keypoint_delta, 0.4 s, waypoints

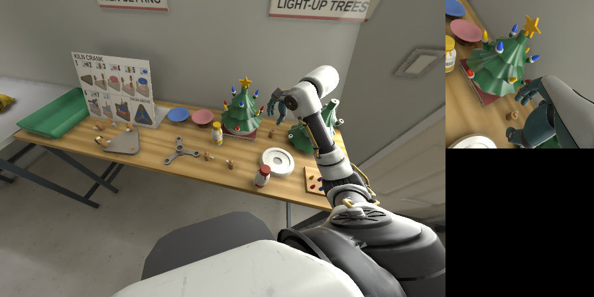R 213 406 474, 0 100 -1, -24 1 97, 48, tips 15 15 124, 24 78 125, 7 78 125, -10 40 66, -21 39 59. Base. Camera 615, 0 79 61, 100 0 0

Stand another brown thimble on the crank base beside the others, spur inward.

R550612579487500505516499500t500500500i500500500r500500500l500500500 B500500500
